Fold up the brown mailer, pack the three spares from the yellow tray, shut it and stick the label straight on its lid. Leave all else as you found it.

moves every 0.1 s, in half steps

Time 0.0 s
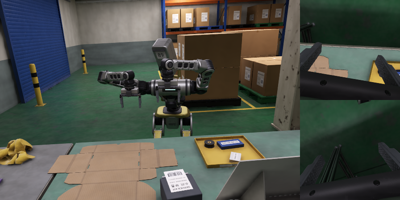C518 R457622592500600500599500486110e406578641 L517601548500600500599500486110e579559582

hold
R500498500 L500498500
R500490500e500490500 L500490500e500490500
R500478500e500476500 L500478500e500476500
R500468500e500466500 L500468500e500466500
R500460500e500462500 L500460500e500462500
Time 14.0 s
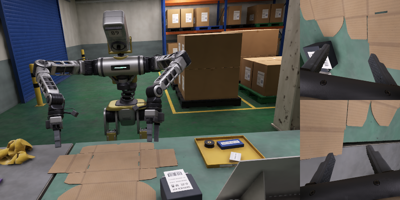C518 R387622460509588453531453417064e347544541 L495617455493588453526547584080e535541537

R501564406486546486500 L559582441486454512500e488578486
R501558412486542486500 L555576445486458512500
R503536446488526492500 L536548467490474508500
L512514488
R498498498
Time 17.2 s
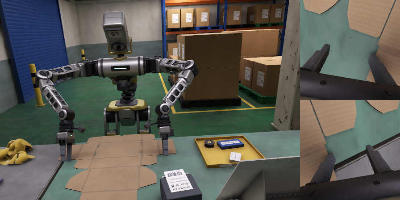C518 R388643471502588452503452412064e345557542 L507642473501588453497547588080e547554544

R532442518514500500500 L476432534500506510500
R562452533522500500500 L457442559498510518500
R583494551532500502500 L441478587498516526500
R595514557536500503500 L433496597496518530500
R595516561536500503500 L431496599496518530500e541520545
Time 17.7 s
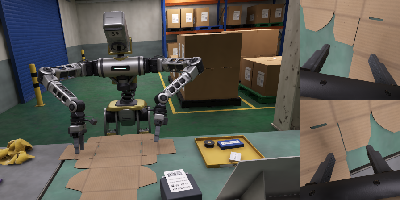C518 R406637481501597474503474403064e354552536 L494632491480585452498549587080e558552554

R595514561536500501500 L429494601498518530500e533522542
R589516555534500500500 L429494601496518532500e531530544
R561534541524500500500 L431496601496518532500e525538542
R532548520512500500500 L433494601498518530500e523546544
R512550508 L431494603498518530500e519562550
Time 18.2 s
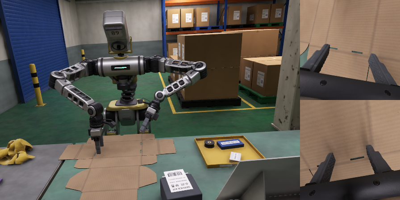C518 R425645494500600499503499400064e370558529 L475630519449573455498552586080e566561566

R504538502 L435496597496518530500e513562548
R500522500500500500500 L447510571496514524500e503564540
L459524541498512518500e495570538
L468532528500510514500e491572542
L468534526500508514500e487568542
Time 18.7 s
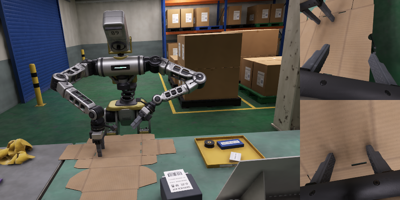C518 R425647494500600500503500400064e372560529 L462634536430559461498554584080e566580578

L458548513500508514500e476572526
L446564497500508514500e458580507
L438558475500506510500e448576491
L441538457e442564481
L461506459504498498500e460536479
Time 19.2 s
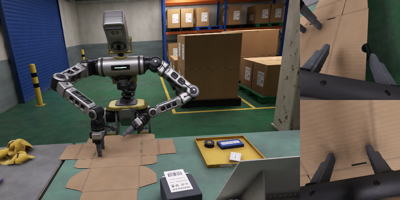C518 R425647494500600500503500400064e372560529 L447647533422552464498555584080e555599579

L486478472510494492500e484510484
L502464480514494490500e496494482
L502464478514494490500e496488474
L502468474518492486500e491486460
L504468468524488480500
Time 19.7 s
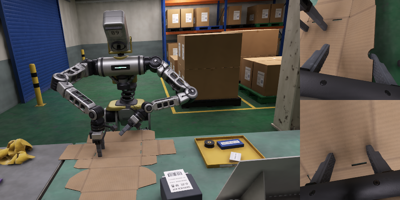C518 R425647494500600500503500400064e372560529 L446640528429563469498543590081e552598572

L507472460526488476500
L507476456526490474500
L511486458526490472500
L513496464526490468500
L512500470524492470500
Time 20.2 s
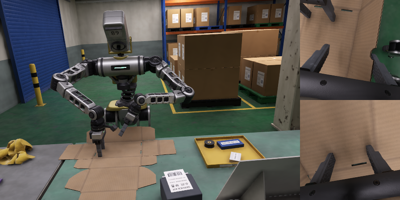C518 R425647494500600500502500400064e372560529 L448635520450585483498518598081e543593556

L510502476522494474500
L510504480520496476500
L510506482520498476500
L508504486514498482500
hold
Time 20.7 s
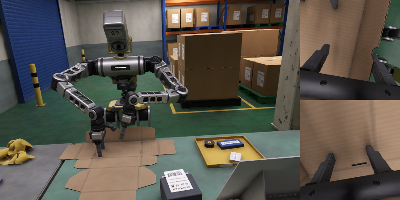C518 R425647494500600500502500400064e372560529 L450635517468595500498500600080e533589546

L504502494
hold
L504502496498498500460
L504502510498500500460
L506502526500502498460
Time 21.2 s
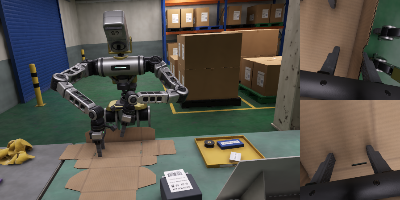C518 R425647494500600500502500400064e372560529 L450635519468595500499500600032e533589546

L506504520500500498460
L504502506
hold
R496516504
R482482502
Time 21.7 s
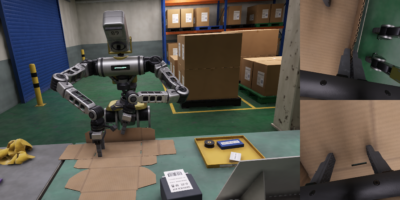C518 R425647494500600500503500400064e372560529 L450635521469595499498500600003e534590547

R466438504
R454404511498500492500
R448404529500500484500
R441424551502500474500
R441444569502502466500e373480586
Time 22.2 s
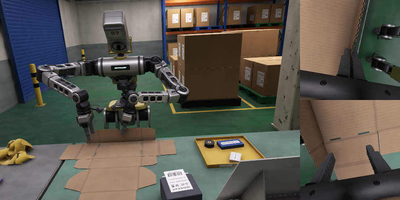C518 R411626502514599500503500400064e350549538 L450635521469595499499501600003e535590547

R447478571500502466500 L500504500
R459512561500502472500 L500506500
R477548542502500484500 L500510500
R492570522 L500512500
R498556492502500496500
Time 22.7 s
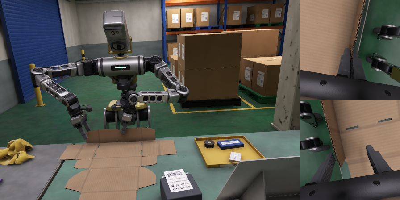C518 R404634514531595501502500400064e333554553 L450635521469595499498501600003e535590547

R501524464500500492500
R509504446500500490500
R521500440500500486500
R539500445500500484500
R557500455498502482500
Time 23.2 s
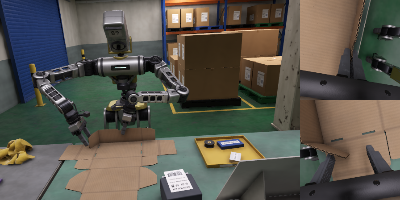C518 R410636501543590501502501400065e338559548 L450635520469595498498501600003e535590547

R566500475498502482500e530516474
R570500495500500482500e524510480
R566500521500500484500
R559500539500500484500
R541500541500500486500
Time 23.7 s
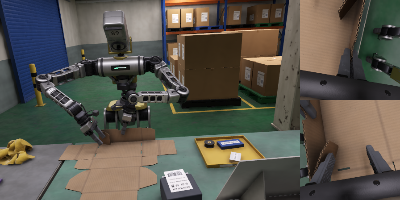C518 R427635504556583501502500400064e343563544 L450635520469595498498501600003e535590547

R524500532500502488500
R510502520
hold
hold
R500500502
R486464498
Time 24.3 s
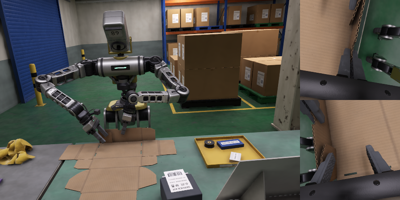C518 R429635507560580500501500400064e342564545 L450635521469595498498501600003e535590547

R468418494
R470428492
R486472496
hold
hold
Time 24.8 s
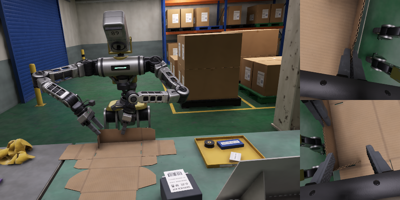C518 R424623506560580501501500400064e337559549 L450635521469595499498501600003e535590547

hold
hold
R500502498
R500502496
hold
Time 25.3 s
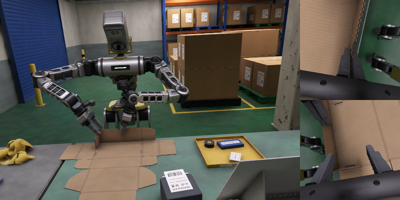C518 R424623506559580501501500400064e337559549 L450635521469595499498501600003e535590547

hold
hold
R460502467498516498460 L502508500
R421500433496534498460 L502504500
R403498421496542498460 L502500500502500504500
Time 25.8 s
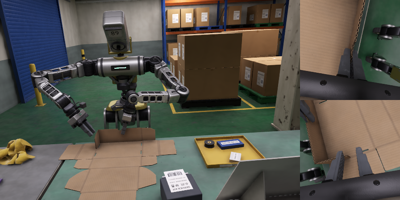C518 R413623497560580489485498401019e334559552 L450635521468595499498501600003e535590547

R407500423496542498475e476494530 L502494500502500508500
R411510421494538498500e488500516 L502490500500500510500
R419524419494534498500e498510504 L502490500500500512500
R443554423496526498500 L502492500500500512500
R471580430498514500500 L502492500502500514500
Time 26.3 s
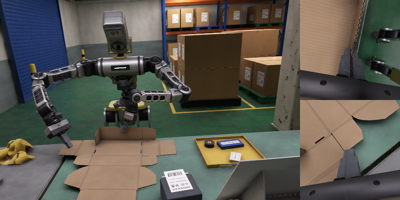C518 R393631476555578469456496410000e332562554 L451632521462592499498501600003e538590549

R499588440500506500500 L502492500502500516500
R517584452 L500494500502500514500
R538556473 L500498502502500510500
R552526491498500502500
R540508501500500504500 L500500502500500506500
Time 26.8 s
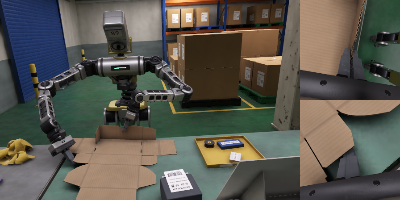C518 R400646467554578468455495411000e345573545 L452631521457590499498500600003e541590551

R522500502504500504500
R518488504506498504500 L494502500500502504500
R524478506506496504500 L492504500500502502500
R536466507508494506500 L490504498500502498500
R546462509512494510500 L490508498500502494500
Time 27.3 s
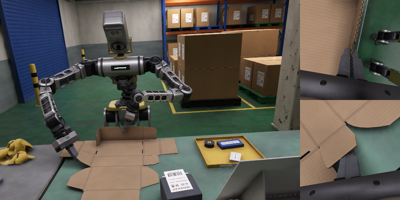C518 R406640468551582474456498410000e347568542 L452632521460592499497500600003e540590551

R554466507512496514500 L490510500500502492500
R558476507510498516500 L494512500500504490500
R566488505510500518500e559466463 L498516500500504490500
R572500505510500518500e573472461 L500518502502502490500
R570520505508500516500 L500514502502500490500
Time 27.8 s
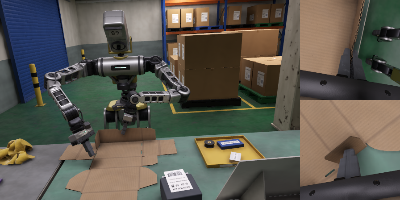C518 R423637469537591483458500409000e361559533 L451635520466594498498501600003e536590548

R562538505506500514500
R544546505506504508500
R526540502504506504500
R512524500500506502500 L500510502502502496500
hold
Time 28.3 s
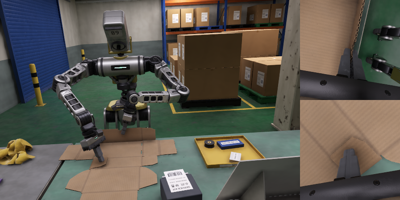C518 R431645470530594484454500411000e373562529 L451635520467595498498501600003e535590548

hold
R504502500
R504472498
R506440494
R502422492
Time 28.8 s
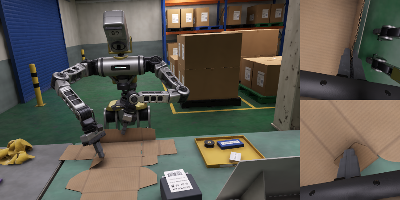C518 R432637469530594484454499411000e372559529 L451635520467595498498501600003e535590548

R502426494
R500454496
R500484498
hold
hold
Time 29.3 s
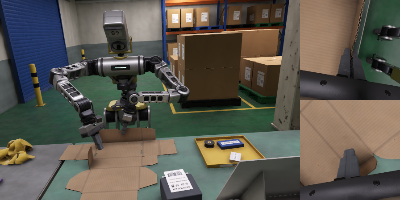C518 R433628469531594484454500411000e371553529 L451635520467595498498501600003e535590548

hold
R500502500
hold
hold
R478494498496480516540 L500514502
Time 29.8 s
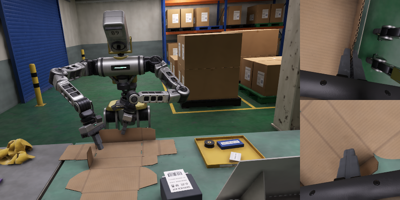C518 R432628469530594484456499410000e371553529 L451635520467595498498501600003e535590548

R456486497492460534540 L500518502
R448482497489454540540 L500518500506502496500
R448488497489456538540 L500518498510502496500
R456510497492462532540
R468536498494470526518
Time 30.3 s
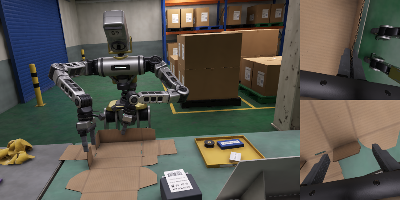C518 R419627469504598482497482402095e372547529 L451635520467595502498498600003e535590547

R484562498498484514500
R494576498500496504500
R498570498
R500550500
R500524512
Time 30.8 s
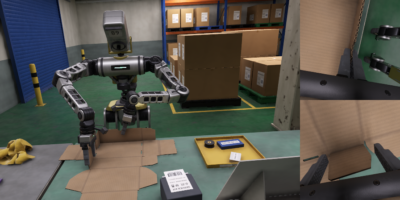C518 R418643469500598481502481402094e376556528 L451635520467595502498498600003e535590547

R500502524e490482500
R498478530504500500500
R500464534508500500500
R499460542510500500500
R499460546512500500500
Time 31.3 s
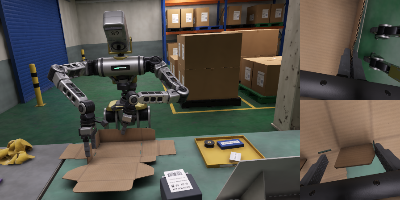C518 R418635478500599485502485401095e371549529 L450635521468595503500497600003e534590547

R499466552512500500500
R499472558514500500500
R499482568518500500500
R499492574520500500500
R497506572518500500500
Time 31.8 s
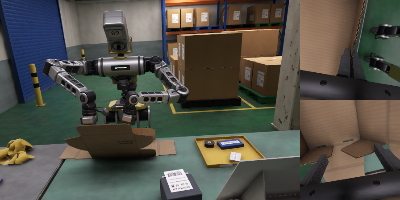C518 R418627493501600494502494400095e364541532 L450635521468595503500497600003e534590547

R497520566516500502500
R495528552
R495530538510500500500
R496526522
hold
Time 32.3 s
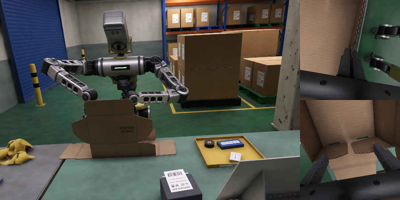C518 R418628501500600497502497400093e361540534 L450635521468595502500498600003e534590547

hold
hold
hold
R498526512506500500491 L500518496504496496540
L500518496504496496540
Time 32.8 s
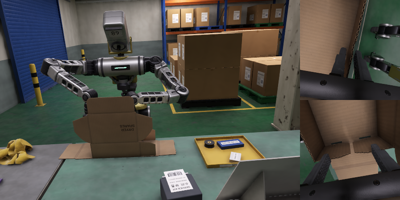C518 R417628502500600498502498400084e361541534 L451637521469595503499497600033e534590547

L498510496502498498533
R496524504 L500500498500500500500
hold
hold
L500496498
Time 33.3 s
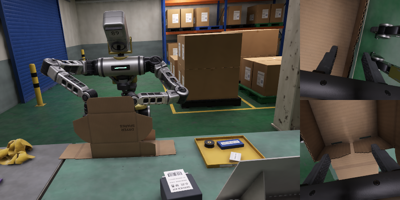C518 R417628502500600499502499400084e361541534 L451637521469595503499497600050e534591547

L500490498
L520488496
L556494493498500500500
L582502491
L588504493498502500500
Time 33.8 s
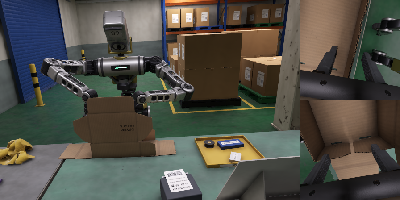C518 R417628502500600499502499400084e361541534 L464635520469595502499498600050e542588551

L588502493
L588502493500502500500
L588504493498502500500
L588502491
L566502481
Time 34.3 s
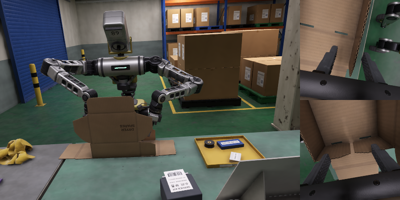C518 R417628502500600499502499400084e361541534 L488635518469595500500500600050e558581564

L531502460
L501500444
L483500440500502498500
L465498441
L449498449
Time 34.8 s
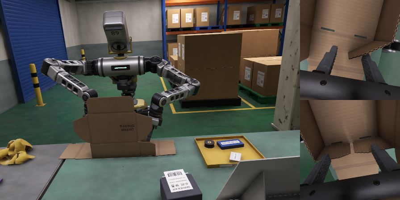C518 R417628502500600499502499400084e361541534 L484635504469595501502500600051e552582557

L436500465
L430500487
L432502511
L438502531
L449504539
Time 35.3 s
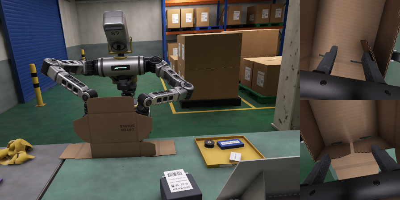C518 R417628502500600499502499400084e361541534 L467635506469595500502500600050e542585549

L467504538
L486504526
hold
hold
L498502500
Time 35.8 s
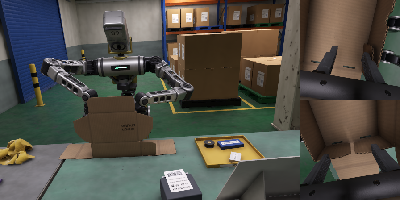C518 R417628502500600500503500400084e361541534 L464635510469595500502500600050e541586549

L506476496502496502500
L522432490504492502500
L550424477512476508500
L580462465526452518500
L603498459538432527500
